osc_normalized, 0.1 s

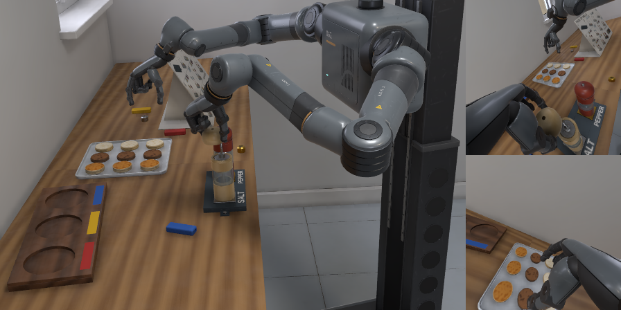R 597 -336 1044, 6 19 -98, 91 -42 -2, 46, tips 17 4 124, 27 88 125, 6 44 75, -13 40 66. L 484 34 1055, -16 -13 -98, -70 71 2, 33, tips 16 -11 123, 26 -75 125, 6 -45 63, -14 -42 57. Base. Camera 751 1387 1610, -21 -89 -41, -97 25 -6

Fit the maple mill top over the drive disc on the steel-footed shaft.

[0.000, 0.000, 0.000, 0.000, 0.000, 0.000, 0.04, 0.000, 0.000, 0.000, 0.000, 0.000, 0.000, 0.000, 0.000, 0.000, 0.000, 0.000, 0.000, -0.028, -0.021, -0.013, 0.000, 0.000, 0.000, 0.63, 0.000, 0.000, 0.000, 0.000, 0.000, 0.000, 0.000, 0.000, 0.000, 0.000, 0.000, 0.000, 0.000, 0.000, 0.000]
